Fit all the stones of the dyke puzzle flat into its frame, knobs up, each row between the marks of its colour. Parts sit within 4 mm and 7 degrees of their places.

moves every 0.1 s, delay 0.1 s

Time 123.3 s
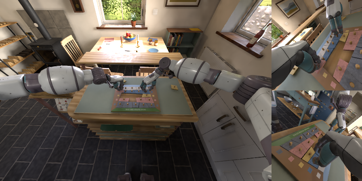C549 R527643381495600499403495478026t521535653i533581655m509582655e628570310 L467643382503600505443506418000t521453653i533435655m509431654e356559298 E500549

R563501520500513500500e524496479 L524502481
R563500520500512500500e521496481 L524501482
R563499520500512500500e518495482 L525500482
R563499520500512500500e515495484 L525499483
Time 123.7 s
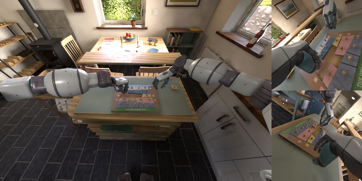C549 R554643390494600500400494496026t521535653i533581655m509582655e638568301 L477643375503600505443506418000t521453653i533435655m509431654e359562300 E500549

R563501520500513500500e513496486 L525501482
R560503518500512500500e510498489 L524503482
R553502517501510499500e507499492 L521506485
R541505513501508499500e504501495 L516509489
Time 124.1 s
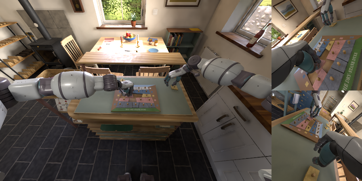C549 R580643399493600500401493514026t521535653i533581655m509582655e644567295 L487643368503600505443506418000t521453653i533435655m509431654e363566304 E500549

R526511509500505499500e500504499 L510512492500500500500
R513510505500503500500e499503500 L505508496
R505506503 L502505498
hold
